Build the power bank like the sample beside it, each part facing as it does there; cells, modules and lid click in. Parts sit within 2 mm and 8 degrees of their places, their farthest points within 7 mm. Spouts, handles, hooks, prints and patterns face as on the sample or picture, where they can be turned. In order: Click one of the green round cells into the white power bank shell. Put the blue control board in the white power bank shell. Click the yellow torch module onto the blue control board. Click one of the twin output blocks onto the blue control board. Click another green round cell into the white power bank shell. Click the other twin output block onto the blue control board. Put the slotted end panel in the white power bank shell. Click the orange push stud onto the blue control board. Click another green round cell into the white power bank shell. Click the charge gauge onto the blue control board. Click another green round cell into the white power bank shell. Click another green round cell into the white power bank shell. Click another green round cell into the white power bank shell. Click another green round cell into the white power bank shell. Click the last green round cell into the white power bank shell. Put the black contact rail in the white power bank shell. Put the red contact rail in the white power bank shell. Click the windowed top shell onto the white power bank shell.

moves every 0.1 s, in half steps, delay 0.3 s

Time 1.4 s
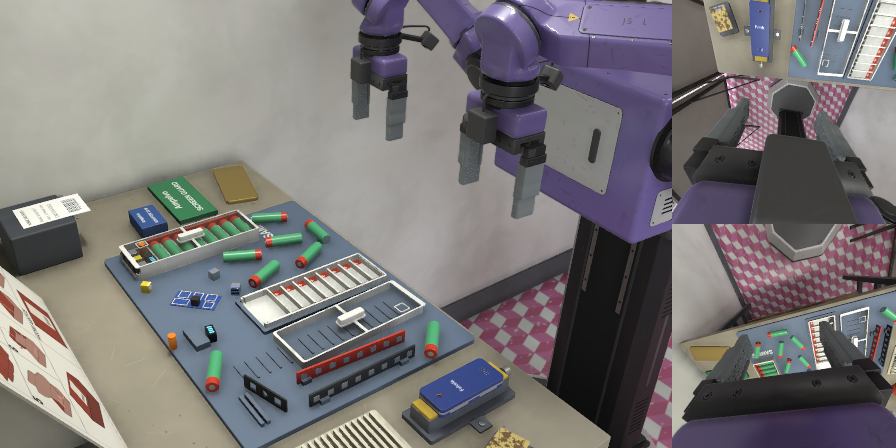C531 R518619537500600500549500413094e533562620 L551609456500600500452500588094e630556428

hold
B500500505
B500500517
B500500534
L502500497 B500500551
R502500494 B500500564
B500500573
L503500500 B500500576
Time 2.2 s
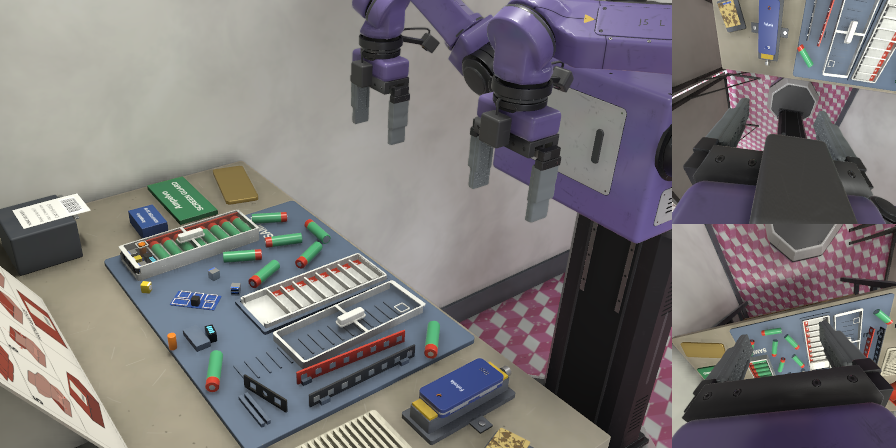C531 R519619529500600500555500417094e527562612 L557609451500600500445500584094e639556428

B500500575
B500500570
B500500560
B500500547
R499500502 B500500530
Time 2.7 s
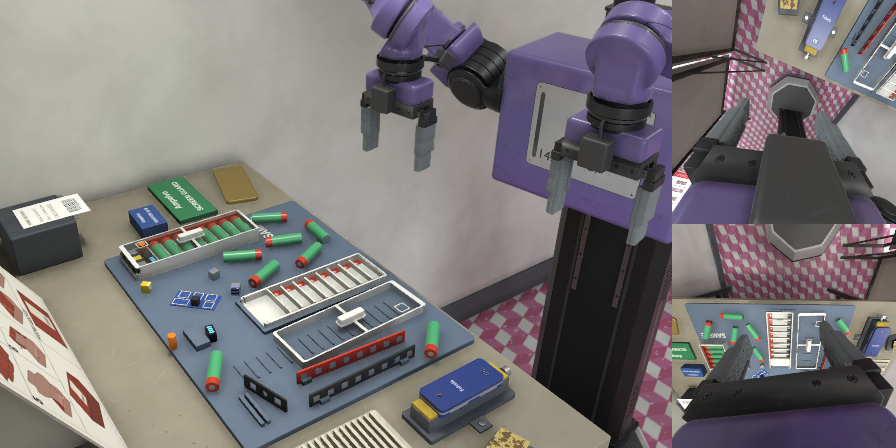C531 R525619505500600500573500432094e515562591 L580609437500600500427500569094e661556434

R498500503 B502500513
R497500505 L496500502 B511500502
B526500499
B542500500
B553500501
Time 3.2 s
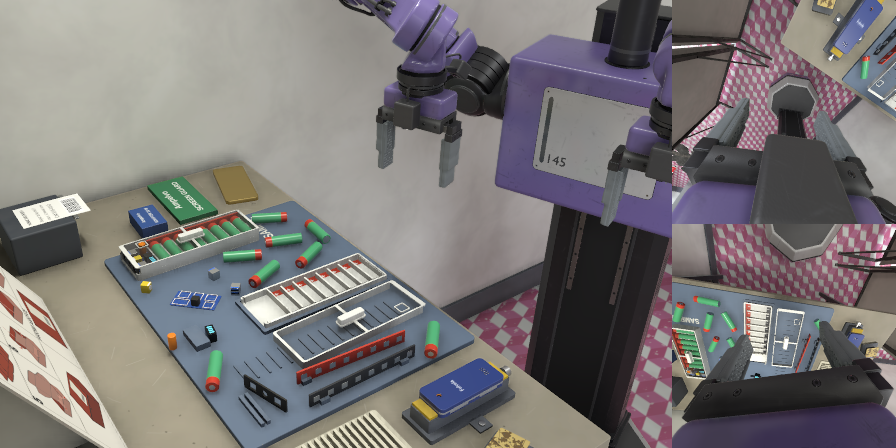C531 R529619493500600500581500441094e508562574 L593609433500600500420500560094e676556439

B556500501
R500500497 B551500501
B539500501
B521500501
B506500494
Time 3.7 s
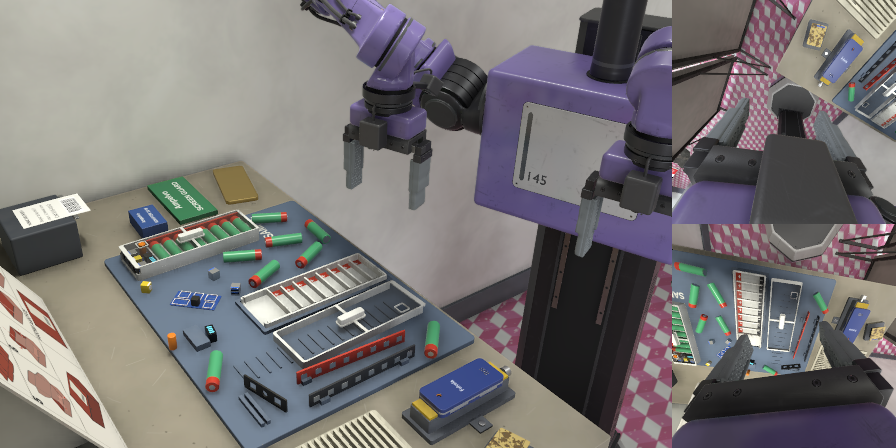C531 R514619472500600500581500441094e494562555 L577609412500600500420500559094e662556420

B499500479
B499500459
R498500503 L496498502 B500500443
L491502499 B500500433
R496502502 B500500430
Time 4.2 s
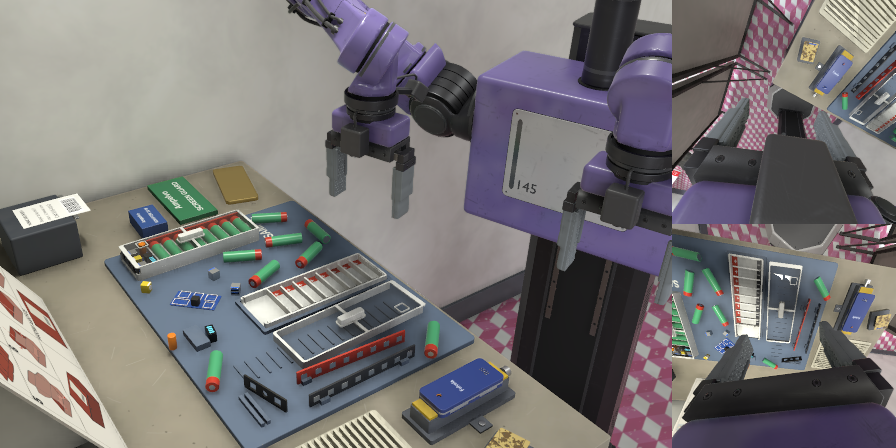C531 R510618474500600500578500437094e492562556 L570609411500600500423500563094e654556413

B500500435
B500500447
B500500464
R499500494 B500500483
hold
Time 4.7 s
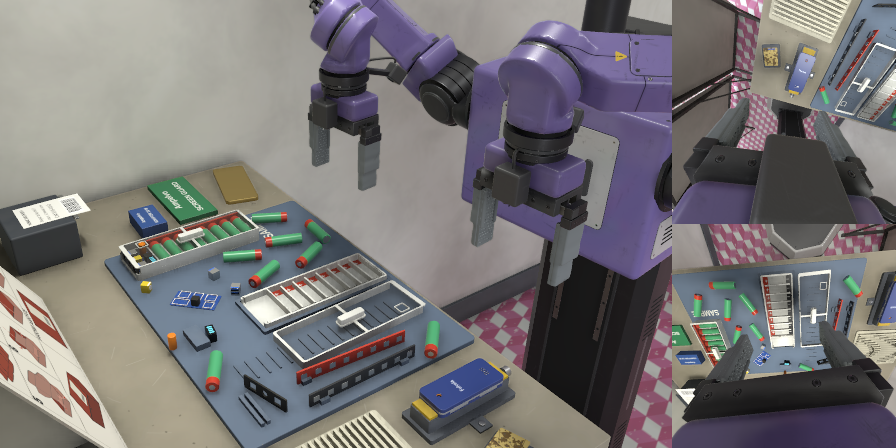C531 R502619497500600500562500422094e504562580 L547609421500600500438500579094e629556406

L502500497
hold
hold
hold
R503504495500502500500 L498500496
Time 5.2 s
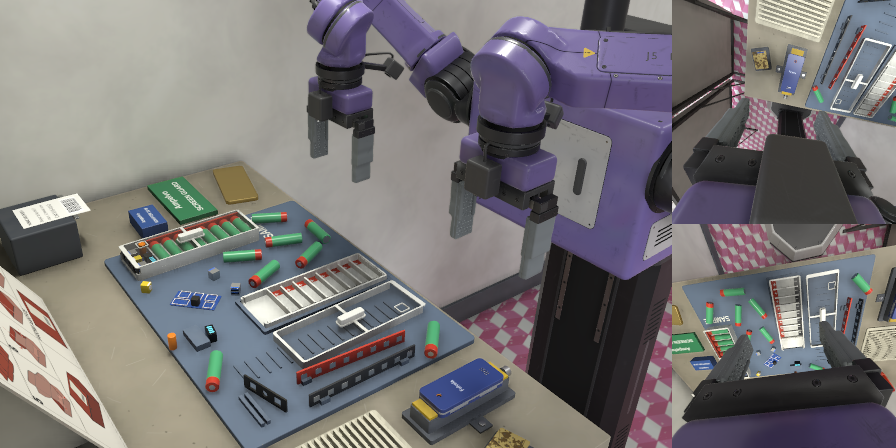C531 R502619499500600500560500420094e506562583 L544609423500600500441500581094e626556405

R511512488500506500500e487508488 L499500487500498500500
R526532467500518500500e476510468 L496500465500492500500
R543552447500530500484 L492500443500486500500
R559574424500542500500 L487500415500480500500
R572588409500550500500 L484502395500478500500
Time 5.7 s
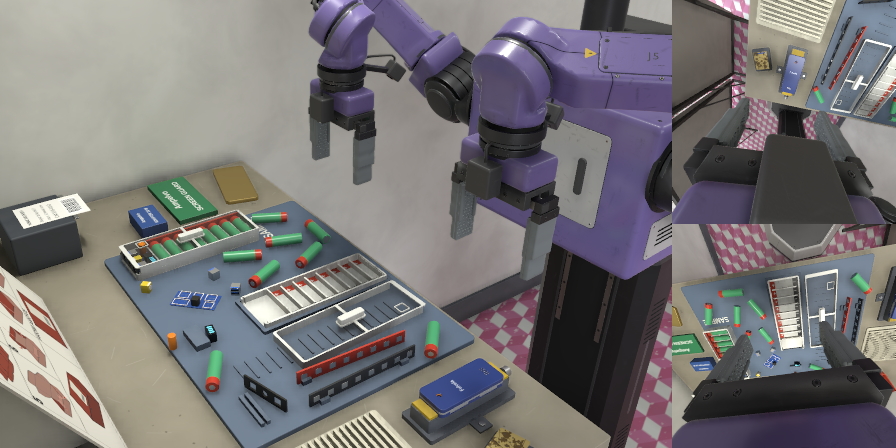C531 R503621497500600500557500418094e504563581 L544609421500600500440500580094e626557405

R580596402500554500500 L485500384500474500500
R582600399498556499500 L483500382500474500500e482518484
R582600399498556499500 L485500394500476500500e480518486
R582600399497556500500 L485500411499480502500e480516486
R581598401497554500500 L491500437497486500500
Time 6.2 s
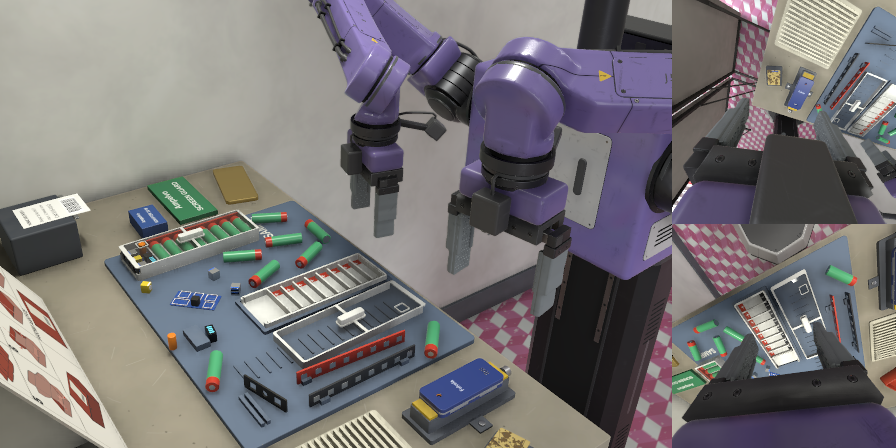C531 R517638480499600501527501404078e499561559 L541609401500600500428500569094e625559403

R576592407497550500500 L495500462
R564576425497542498500
R546554447497532498500 L499500494500498500500
R525530469
R512514484
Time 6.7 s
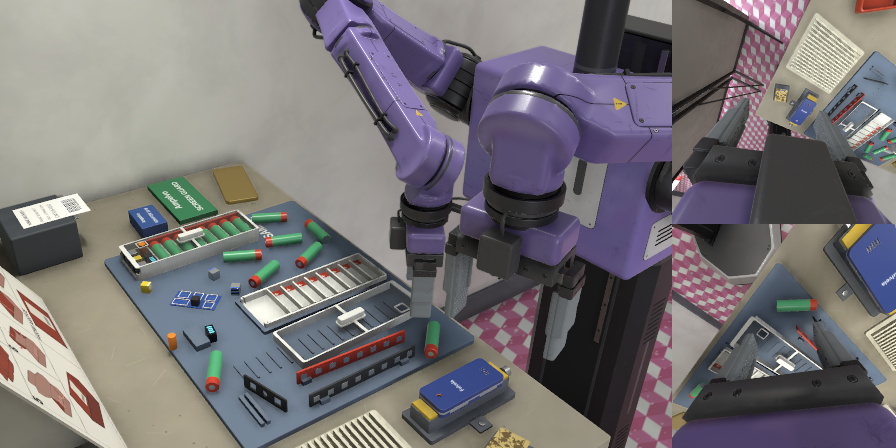C531 R531656462499600501493501400078e501565534 L539609388500600500422500562094e622561401

R505506493499502502500
R501504498
R500508500
R499510502
R499510502
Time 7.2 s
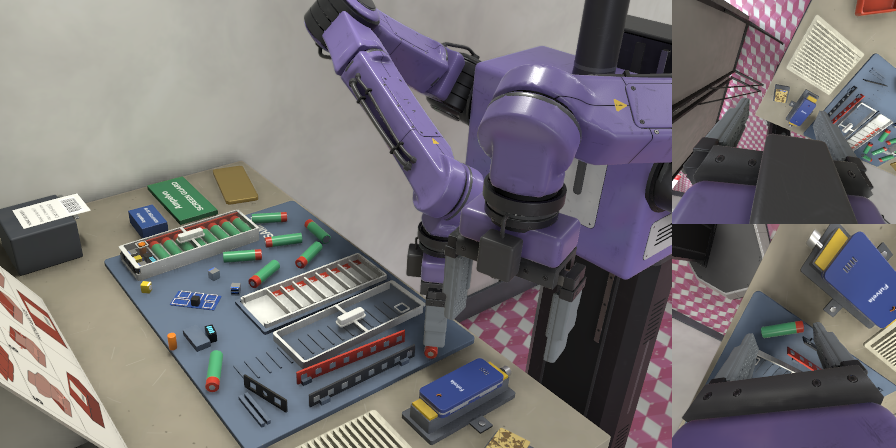C531 R536661456500600500482500402078e503569524 L539609388500600500421500561094e622561401

R499508502
hold
hold
hold
R499504502
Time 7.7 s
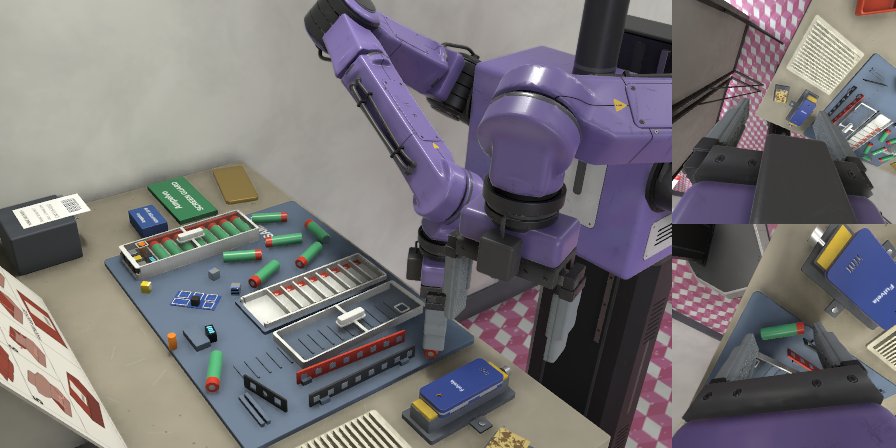C531 R536663456500600500482500402078e503570523 L539609388500600500421500561094e622561401

R499508504500502500500
R499518504
R499522504
R499520502
R500512500
hold
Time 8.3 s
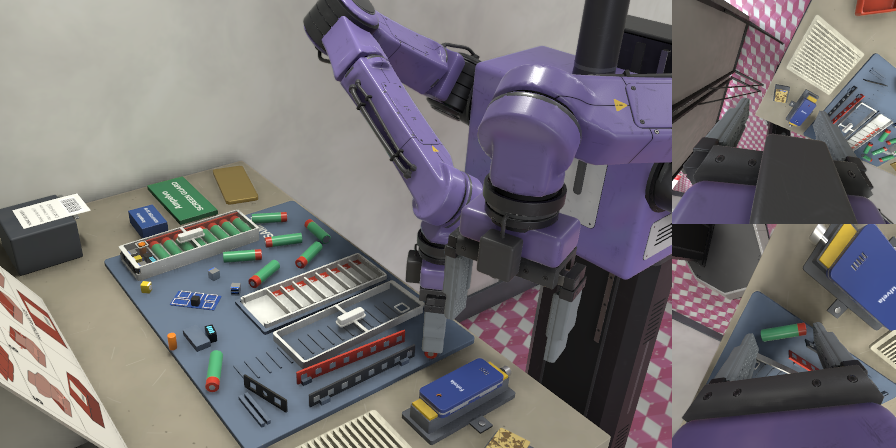C531 R536665457500600500481500402078e502570523 L539609388500600500421500561094e622561401

R500502500500500500460
R500500500500500500460
R500500500500500500460
R500500500500500500490
R500500500500500500490
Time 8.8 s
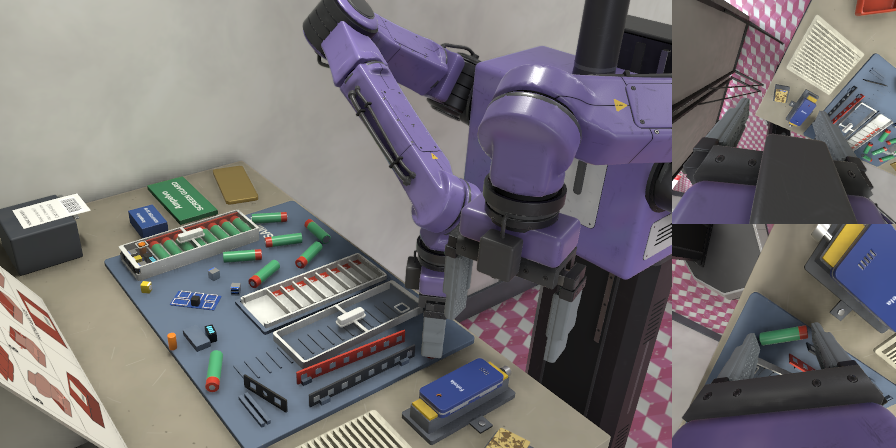C531 R536667457500600500481500402065e502571522 L539609388500600500421500561094e622561401

R500494500500500500490
R500488500
R499472502
R498460503500504500500
R491458509500516500500
R481466516500532500500e500478532
R466480527500556500500e493480541
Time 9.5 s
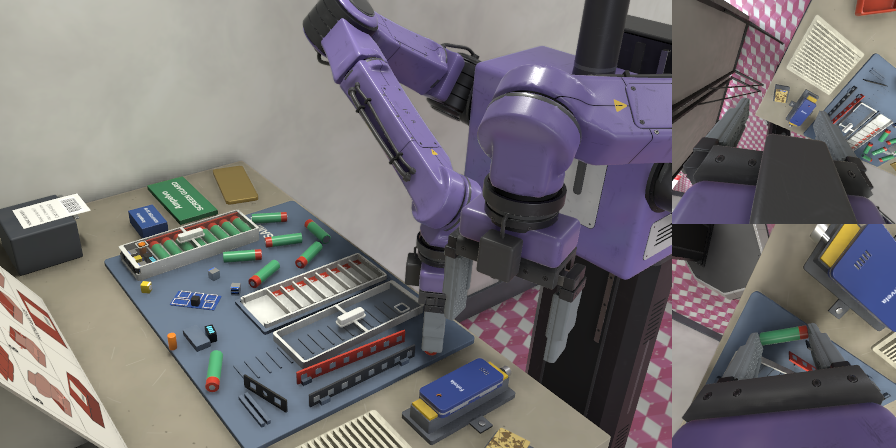C531 R535665457500600500481500402065e502571523 L539609388500600500421500561094e622561401

R453490538500576500500e488482551
R443496548500592500500e484486557
R438500552500598500500e483488562
R438500552500602500500e486490561
R438500552500602500500e490490562
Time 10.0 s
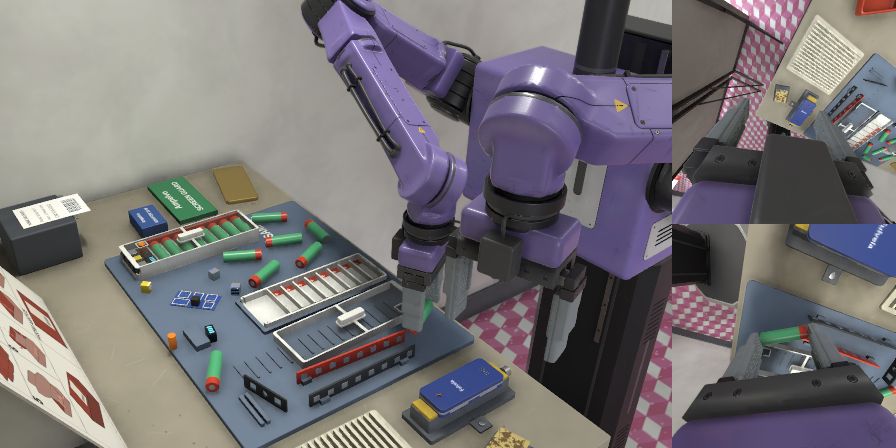C531 R530659461500600500450500413065e501567530 L539609387500600500421500561094e622561401

R438500552502602501500
R438500552502602501500
R438500552502602501500
R438500552500602500500
R438498552500602500500
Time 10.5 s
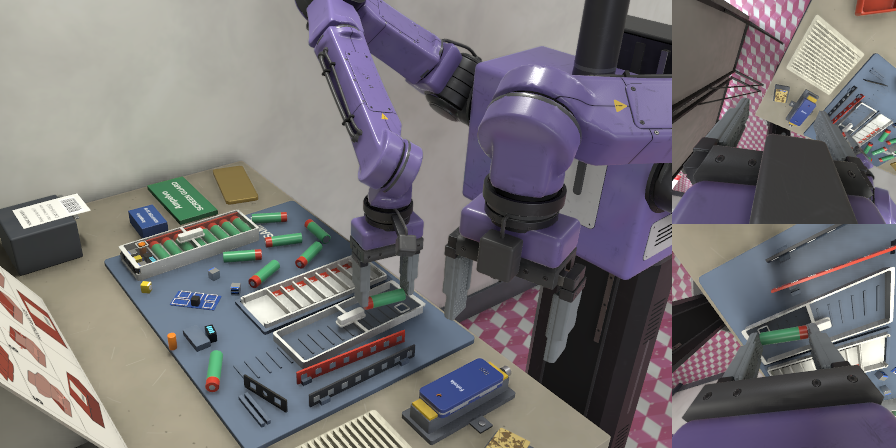C531 R516659473500600500403500475065e498564545 L539609388500600500421500561094e622561401

R438500552500602500500
R438498552502602501500
R441500549502598501500e505496548
R449498544502586501500e508494540
R460500535502570501500
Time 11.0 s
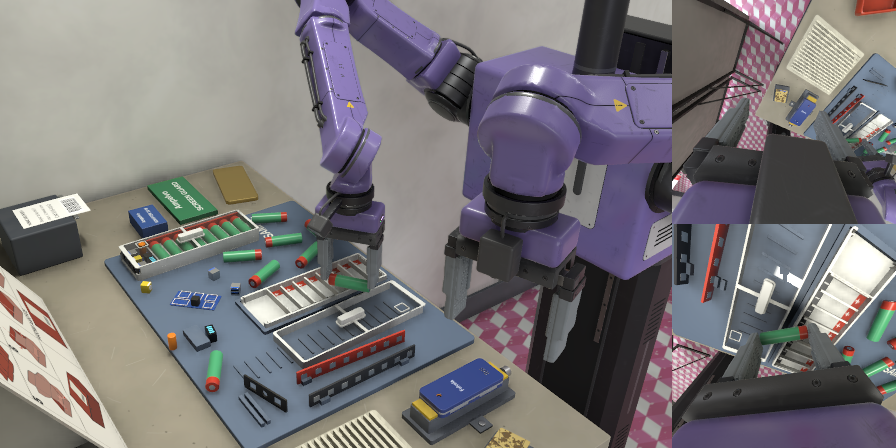C531 R504659483501600500408501540065e497564556 L539609388500600500421500561094e622561401

R474500523500546500500
R485500511500526500500
R494504505
R499506502
R500512500
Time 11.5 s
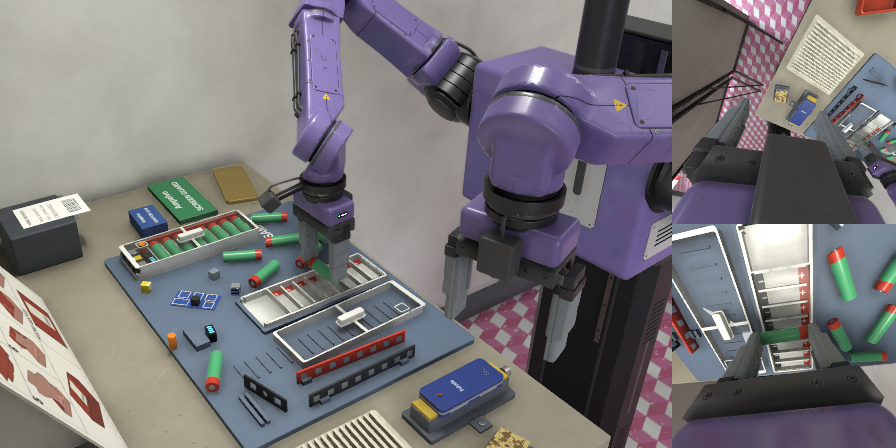C531 R495659491500600500441500581065e498564564 L539609388500600500421500561094e622561401

R500516500
R500516500
R500512500
hold
hold
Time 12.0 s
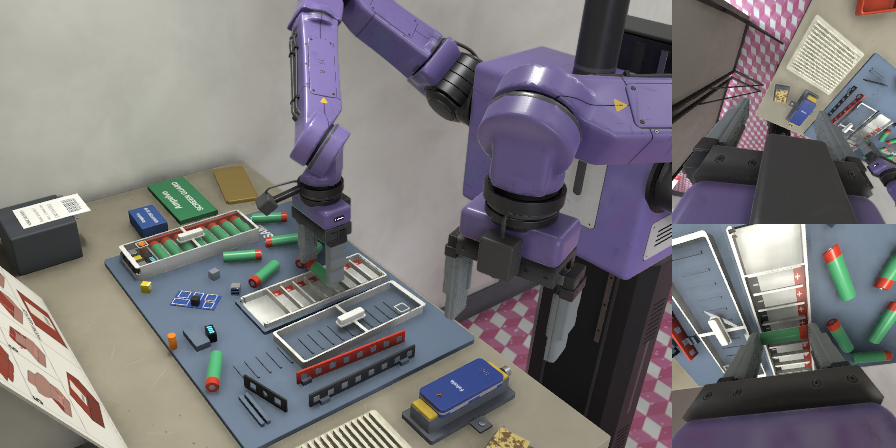C531 R494662491500600500444500583065e497565564 L539609388500600500421500561094e622561401

hold
R500502500500502500500
R499506502
R499512502
R500514503
R502516501
R502516501
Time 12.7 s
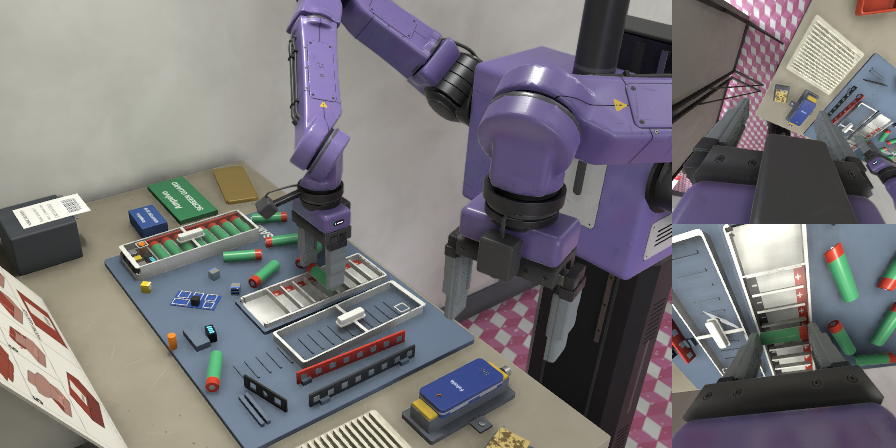C531 R494663491500600500444500583065e497565563 L539609388500600500421500561094e622561401

R500516500
R500514500
hold
hold
hold
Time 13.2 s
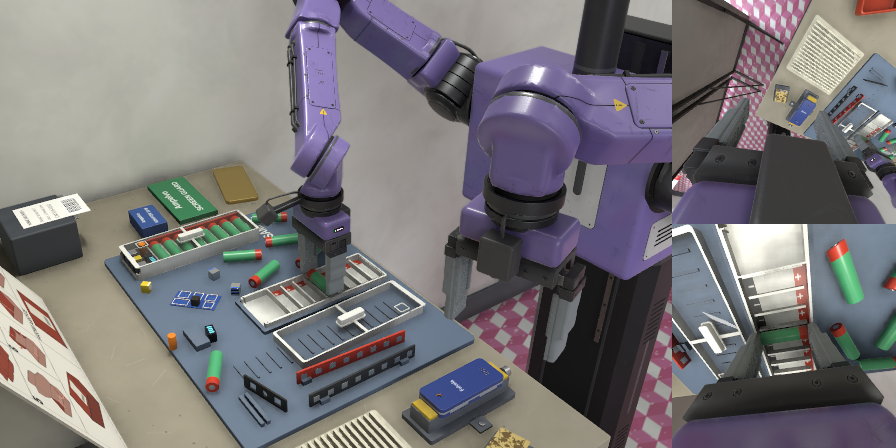C531 R494666491500600500444500583065e496566562 L539609388500600500421500561094e622561401

R500502500500500500510 L500500500
R500498500500500500506
R500488500
R500476500
R502478501
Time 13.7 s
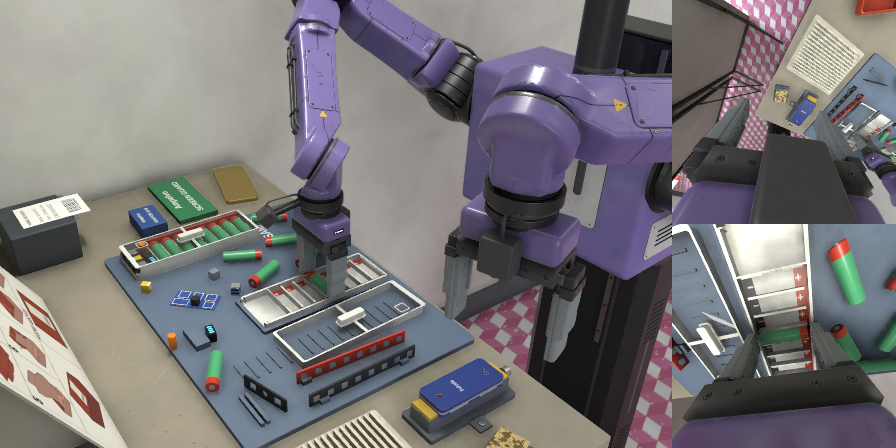C531 R494667491500600500444500583074e496567562 L539609388500600500421500561094e621561401

R499488502500498500460
R499498502500498500460
R499504502500498500460
R500508500500500500469
R500514500
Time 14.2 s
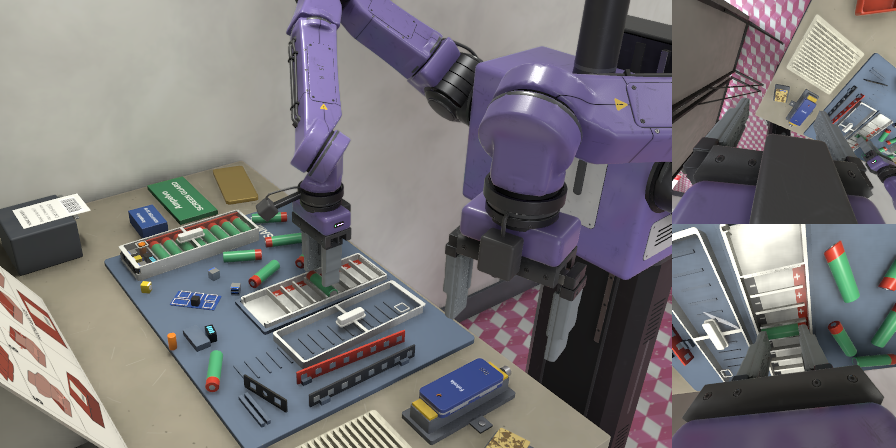C531 R494664491500600500444500583031e497566563 L539609388500600500421500561094e622561401

R500518500
R500522500
R500524500
R500530500
hold
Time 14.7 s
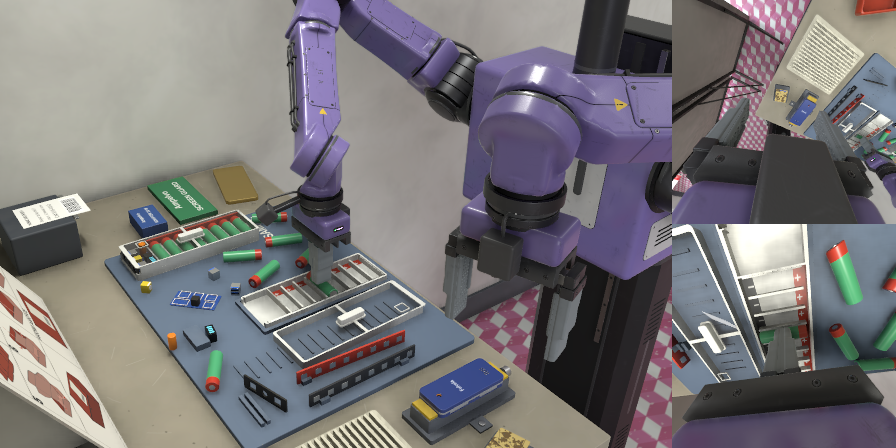C531 R494666491500600500444500583000e496566563 L539609388500600500421500561094e622561401

hold
hold
R502514501
R500498500
R493490500501496498500
R481486496501490498500
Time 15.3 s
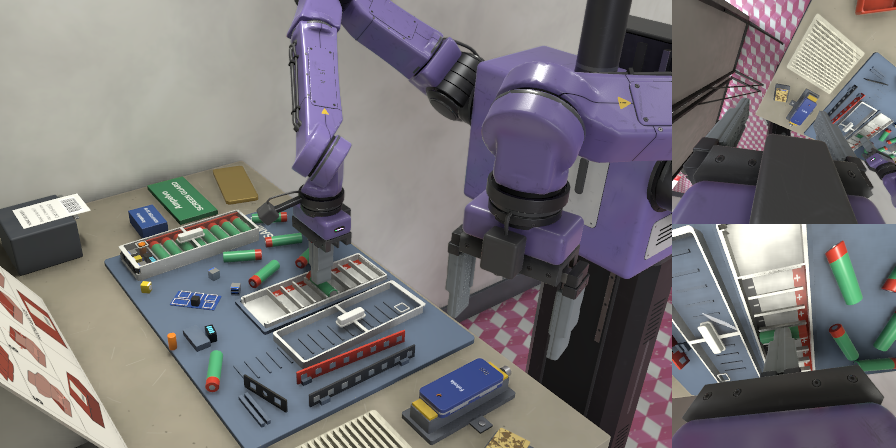C531 R494666491499600500444500583000e496566562 L540609388500600500421500561094e622561401

R449480493500476500500
R414480486498460499524
R376486480498444499500
R353494476500434500500
R339498474500428500500
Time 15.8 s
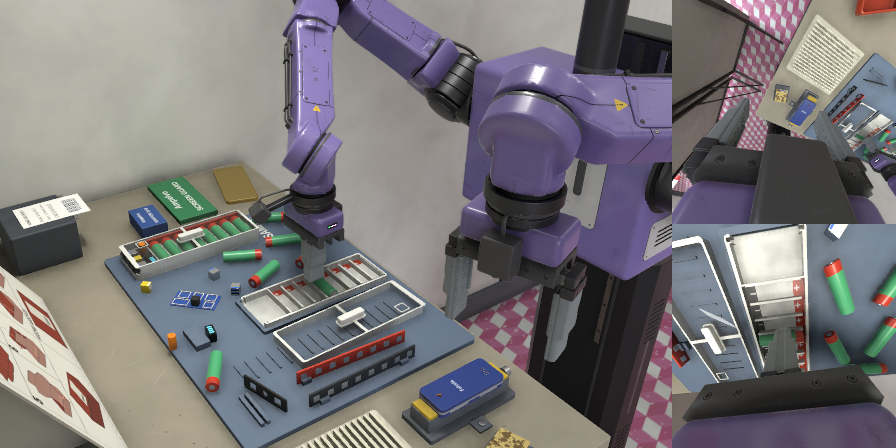C531 R490663490500600500437500578000e496566563 L539609388500600500421500561094e622561401

R339500474500426500500
R354500474499432502500
R375500479499442502500
R414500486499460502500
R450500491499476502500
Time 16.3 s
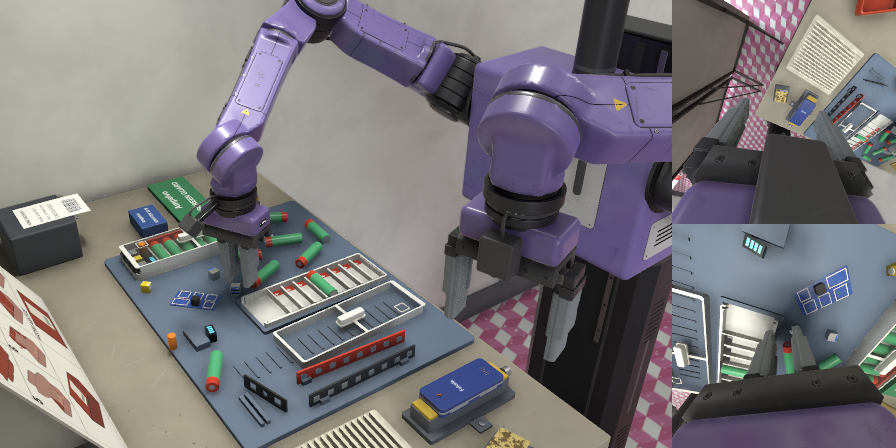C531 R457662485501600500407501537024e490575555 L539609388500600500421500561094e622561401

hold
R494500498
R498506499
R500512500
R500512500
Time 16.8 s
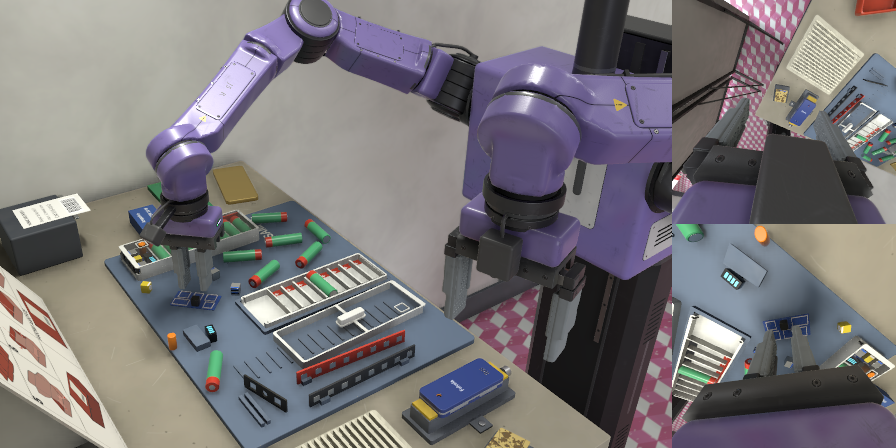C531 R445662483501600500402501519024e489580549 L539609388500600500421500561094e622561401

R500508500
R500504500
hold
hold
hold
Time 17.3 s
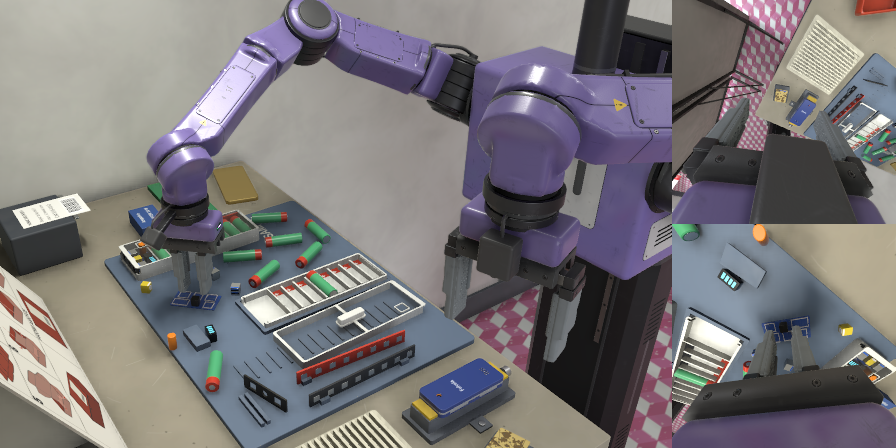C531 R445664483500600500402500519024e488580549 L539609388500600500421500561094e622561401

R500504503
R500508503
R500514503
R500520503
R502522501
R500522500
R500518500
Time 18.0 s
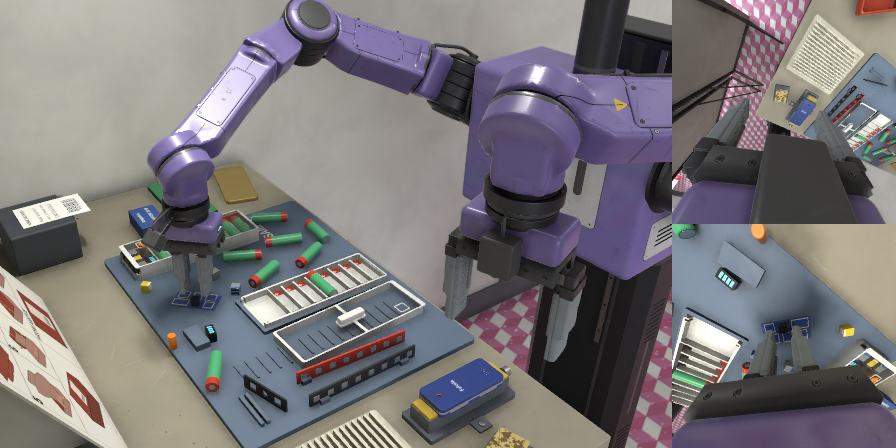C531 R445665483500600500402500519024e488581549 L539609388500600500421500561094e622561401

hold
hold
R500502500500500500476
hold
R500500500
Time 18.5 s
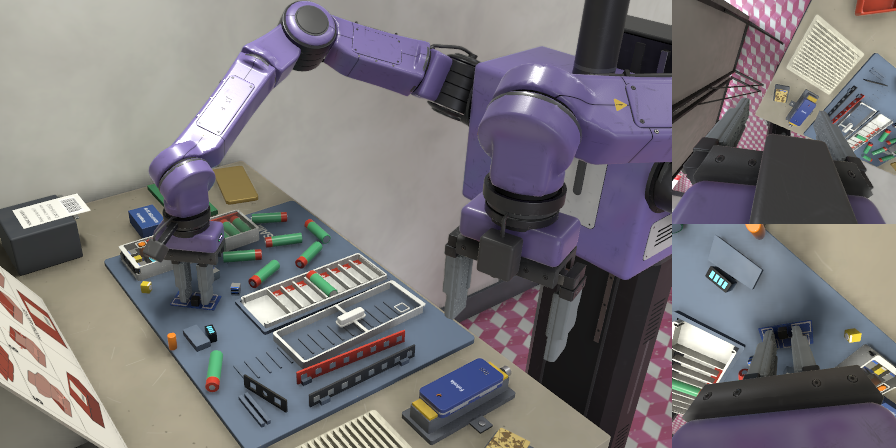C531 R445669483500600500402500519024e487583549 L539609388500600500421500561094e622561401

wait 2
R500496500
R500488500
R502474501500498500500
R503464500500494500500
R511464498500478500500e509476504
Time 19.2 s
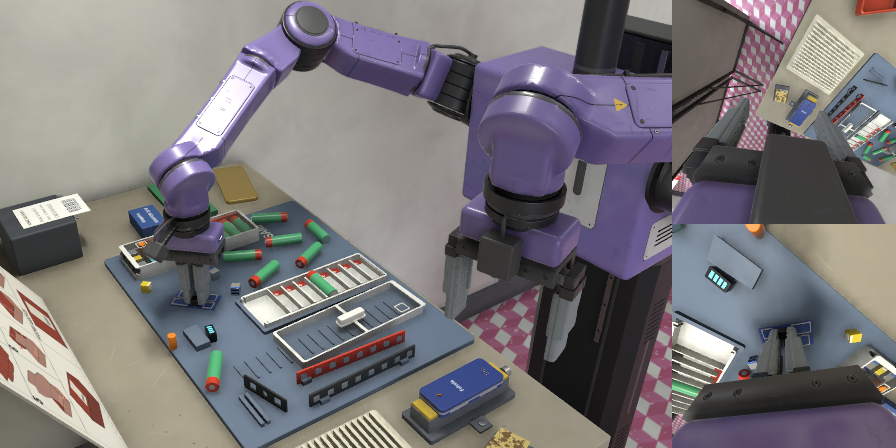C531 R445669483500600500402500519011e487583549 L539609388500600500421500561094e622561401

R518472496500458500500
R528482495500434500500
R536492494500416500500
R539496494500406500500
R542500493501402498500
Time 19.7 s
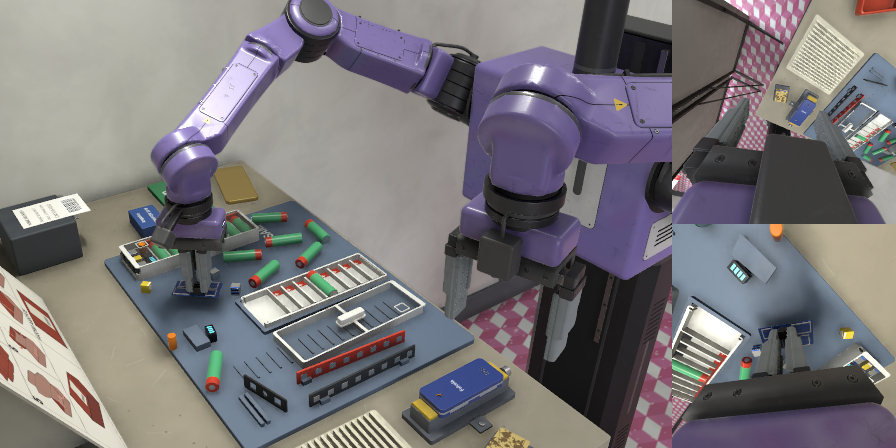C531 R447663483500600500400500504011e489579550 L539609388500600500421500561094e622561401

R542500493501400498500
R543500491501400498500
R543500491500398500500
R543500491500400500500
R543500491498400499500
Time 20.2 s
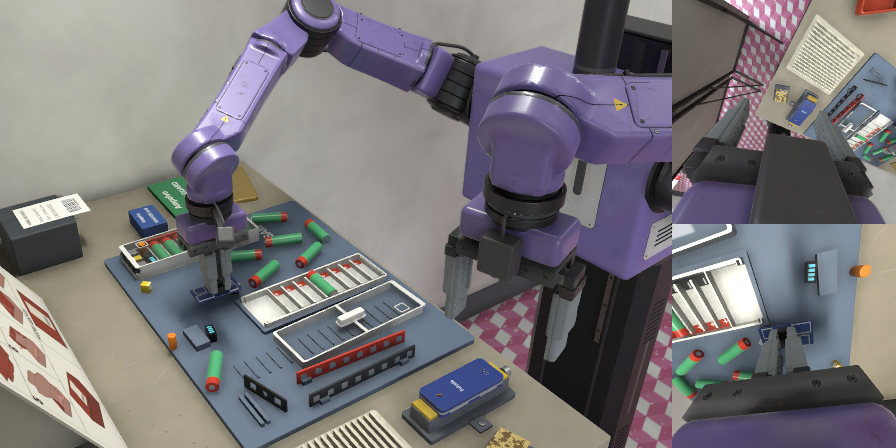C531 R455662482500600500419500441011e489578552 L539609388500600500421500561094e622561401

R542500493498400499500e504490505
R542500493498398499500e505490503
R542500493500398500500e504490501
R543498491500400500500
R542498493500404500500
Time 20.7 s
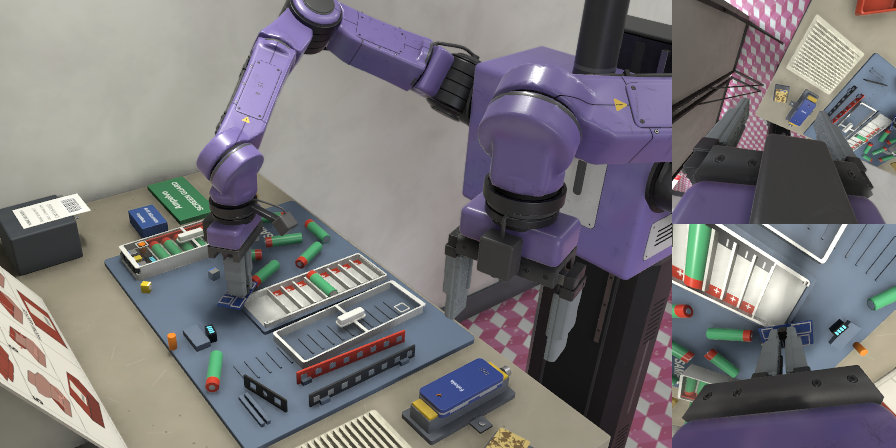C531 R465662480500600500485500401011e490576554 L539609388500600500421500561094e622561401

R536500494500418500500
R527500497500434500500
R517500497500458500500
hold
R504500498501492498500
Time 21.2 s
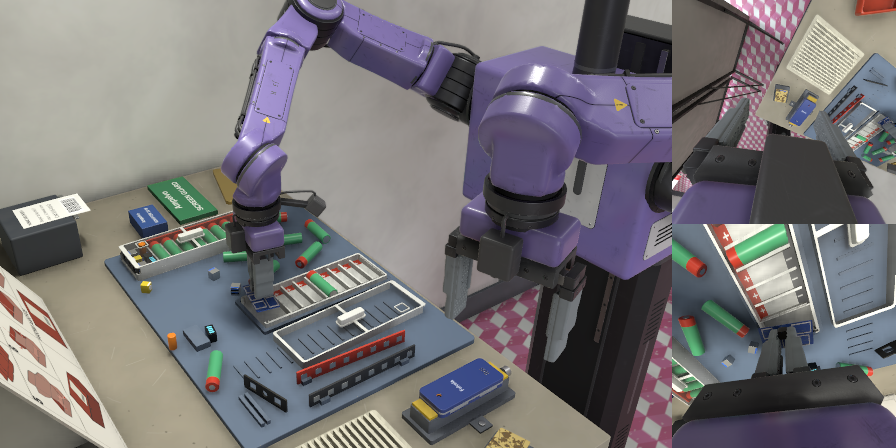C531 R473662479500600500548500412011e490575554 L539609388500600500421500561094e622561401

hold
R500502500
R500504500
R500508500
R500512500499500502500
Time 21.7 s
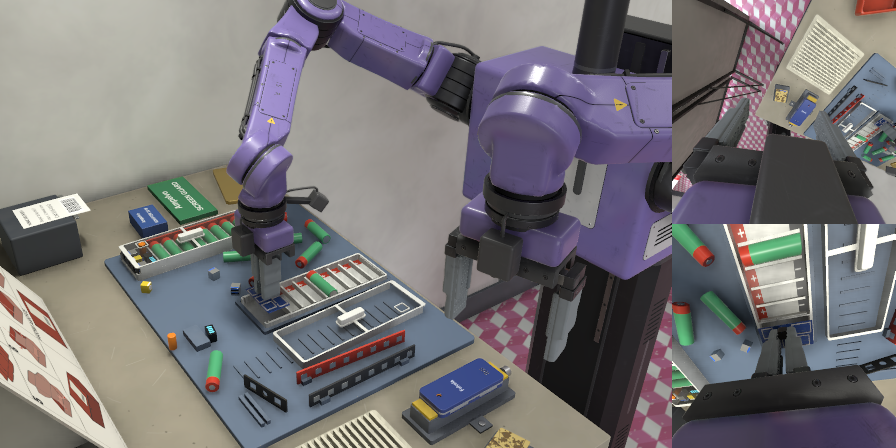C531 R474662478500600500556500417011e490576554 L539609388500600500421500561094e622561401

R500512500
hold
R500504500
hold
hold
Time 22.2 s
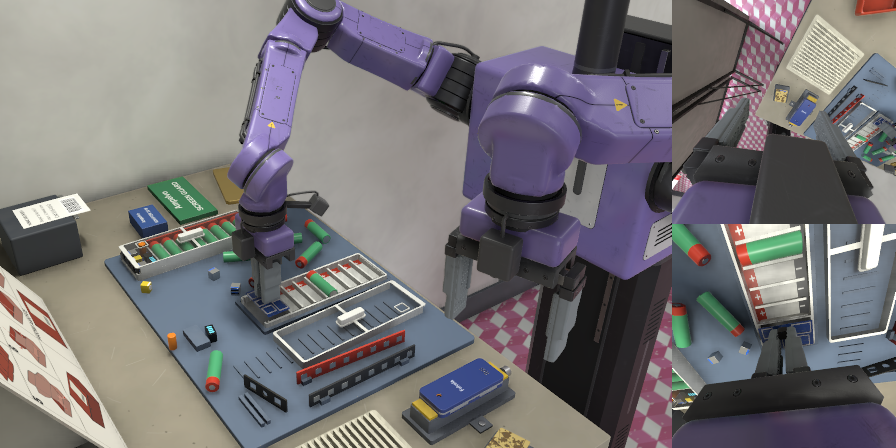C531 R474664478500600500556500417011e490576554 L539609388500600500421500561094e622561401

hold
R500500500493500503500
R501498498487500508500
R503498500480500510500
R502496501479498512500
R502502501484500508500
R500506500
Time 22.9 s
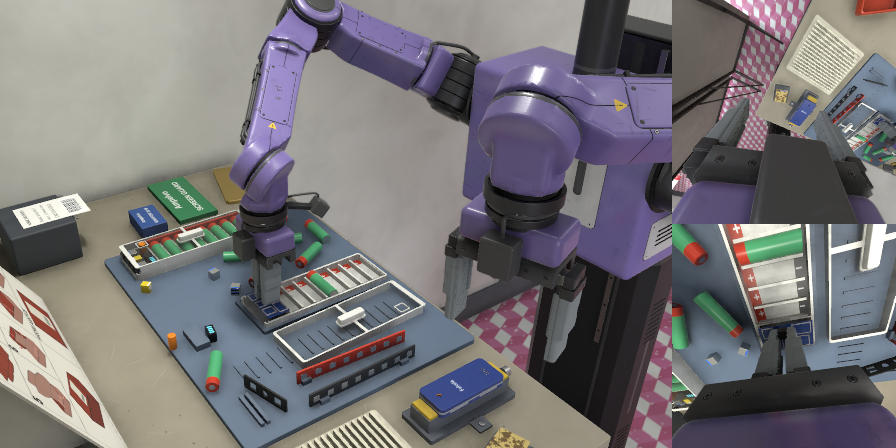C531 R474665478499600497556498417011e490577555 L539609388500600500421500561094e622561401

R499508502
R500506503
R501504506
R503502507
R501504506
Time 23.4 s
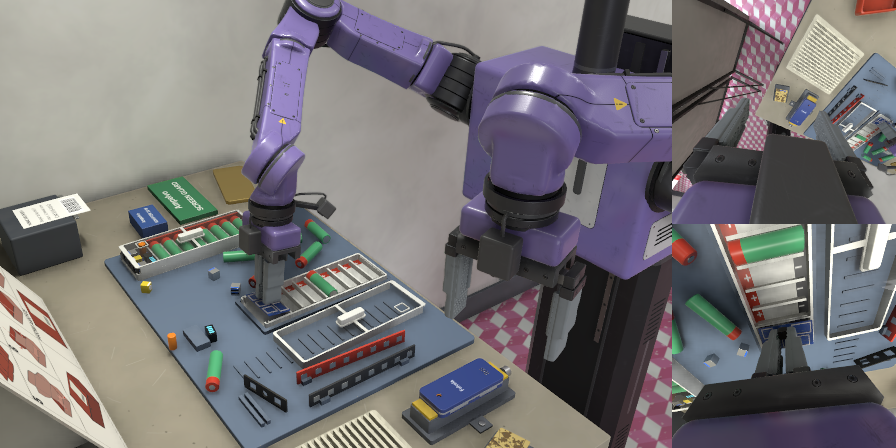C531 R474665478493599487557493418011e490577561 L539609388500600500421500561094e622561401

R500508503504500498500
R502512501511498495500
R501516498517498490500
R501516498520500490500
R501514498518500488500
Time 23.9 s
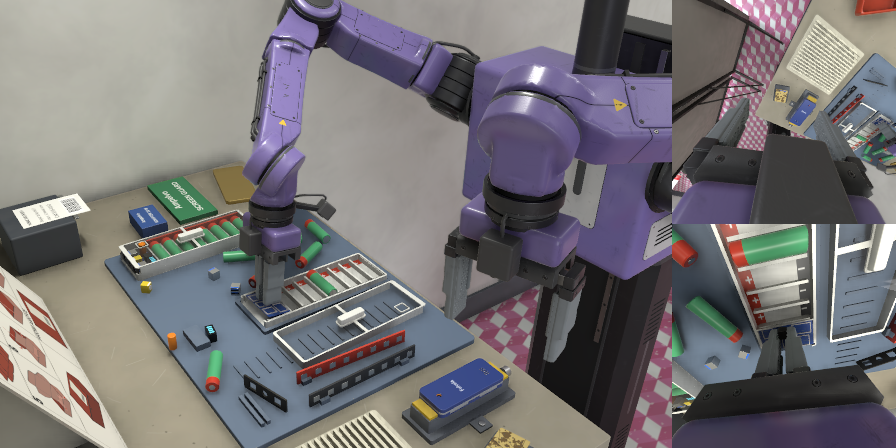C531 R474666479493599488556494418011e489578561 L539609388500600500421500561094e622561401

R501508498512500494500
hold
R500502500
hold
hold
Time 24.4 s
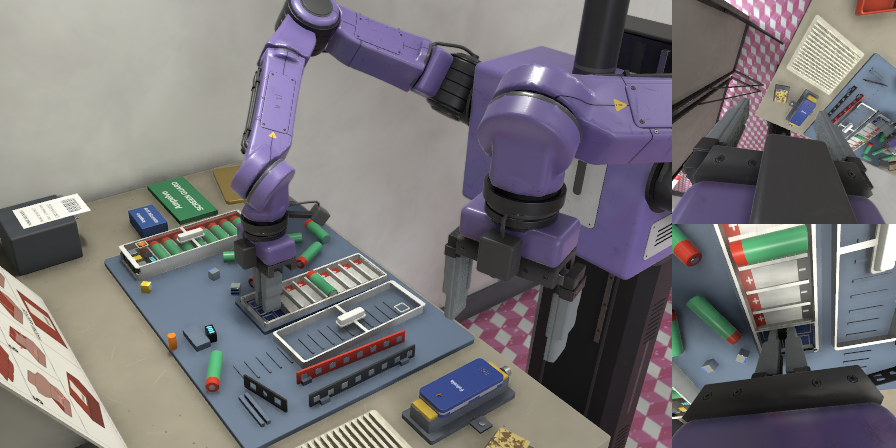C531 R474669478500600500557500418011e489578553 L539609388500600500421500561094e622561401

R500500500500500500510
R500498500500500500506
R500494500
R500486500
R497474500500502500500
R490462503500504500500
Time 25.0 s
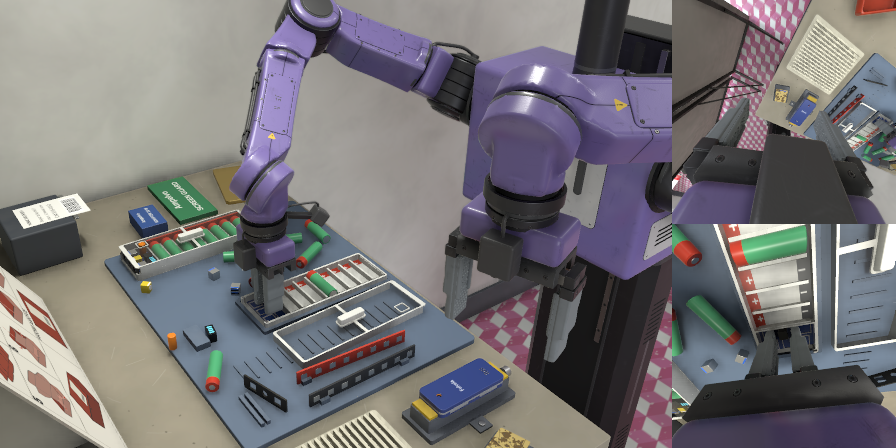C531 R474669478500600500557500418018e489578553 L539609388500600500421500561094e622561401

R470458508500514500500
R442464515500526500500
R408476522500542500500
R379488529500556500507
R360498535500564500500
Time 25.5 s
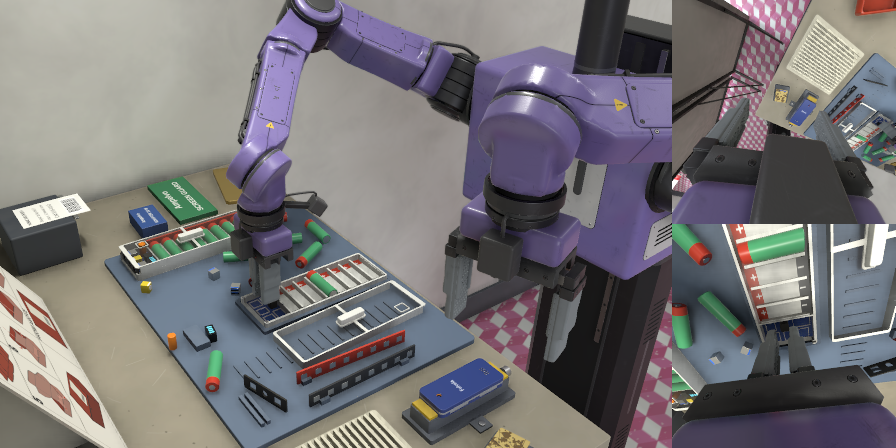C531 R471663479500600500553500415017e490576555 L539609388500600500421500561094e622561401

R352502539500568500500
R352502539502568501500
R358500536502564501500
R381500528502554501500
R410500522500542503500 L500500500
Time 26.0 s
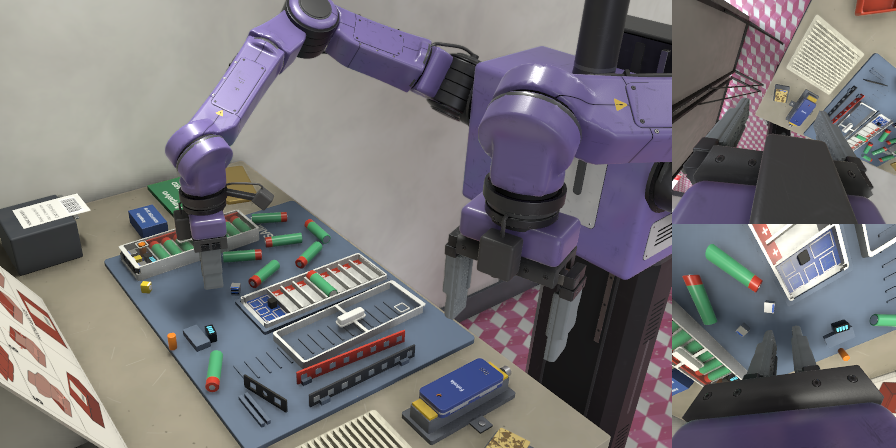C531 R449661485500600500520500402024e488580554 L539609388500600500421500561094e622561401

R446500513499526502500
R471500506
hold
R497504500
R500508500502500501500
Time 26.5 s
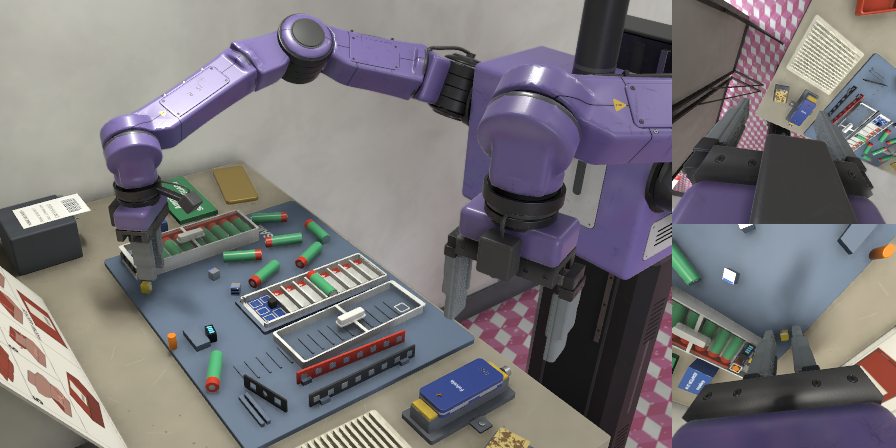C531 R426661490501600500484500401024e486588546 L539609388500600500421500561094e622561401

R500512500
R500510500
R500508500
hold
hold
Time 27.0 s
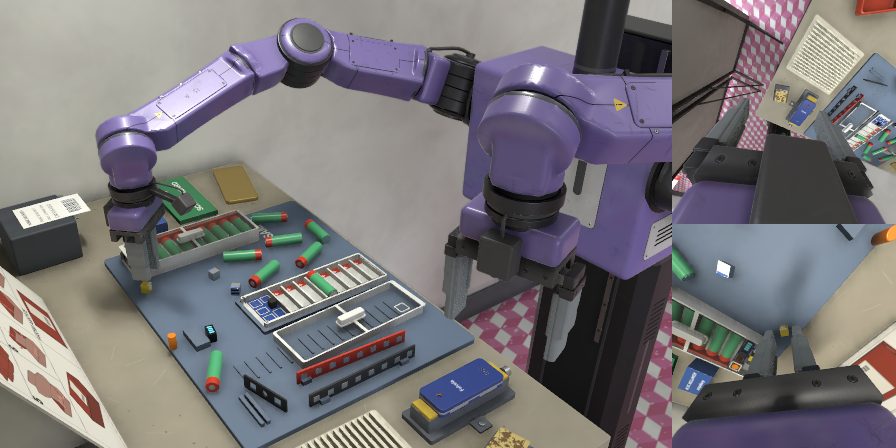C531 R424662491500600500482500402024e486589545 L539609388500600500421500561094e622561401

hold
R500504500500506500500
R502508501500510500500
R502514501500510500500
R502518501
R500522500
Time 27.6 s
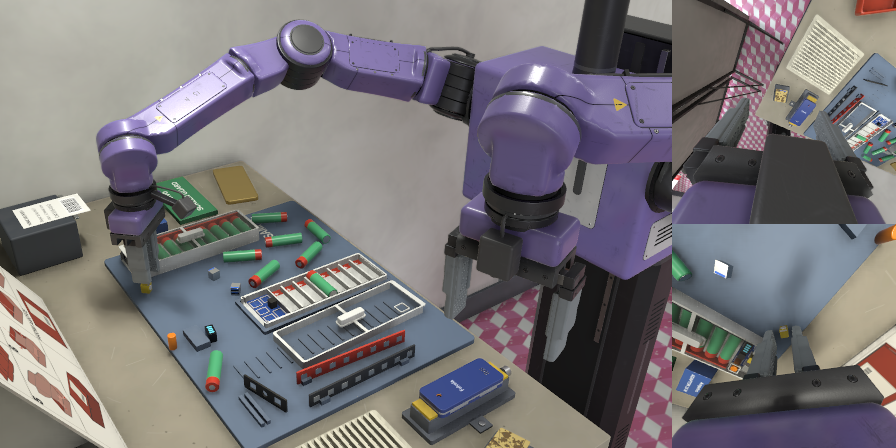C531 R424663491500600500480500402024e486590545 L539609388500600500421500561094e622561401

R500522500
R500518500
R500512500
hold
R500502500500502500476
